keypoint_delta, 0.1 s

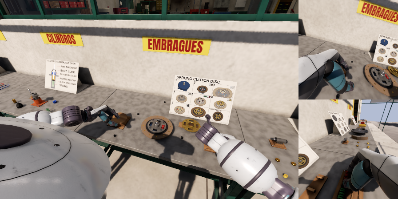R 410 675 512, 16 87 47, 95 0 -32, 15, tips 22 34 153, 23 84 155, 9 54 83. L -217 583 622, 71 71 1, 2 0 -100, 26, tips 21 -26 153, 22 -91 155, 9 -55 93. Base. Camera 704, -1 57 82, 100 2 0

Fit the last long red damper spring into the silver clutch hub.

R500477500514500495486500505t500505499i500494499m500501498 L500500500500500495500500504t500500500i500500500m499500500
